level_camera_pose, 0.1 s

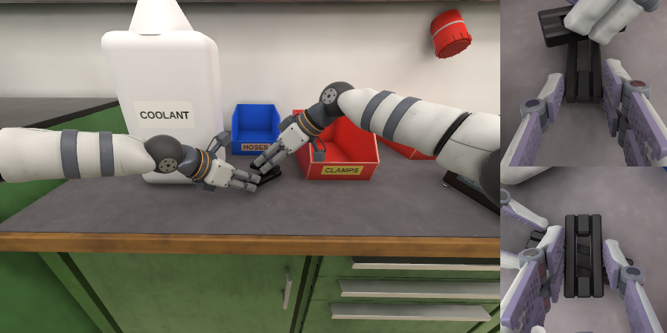R 47 242 474, -55 76 33, 52 1 85, 35. L -10 275 431, 62 57 54, 66 -2 -75, 36. Camera 304, 0 48 88, 100 0 0
R512560369445576533552501585035 L498569358562557554566498425036

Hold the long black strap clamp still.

R512562368445576534553501585020 L498569358562557553566498425028
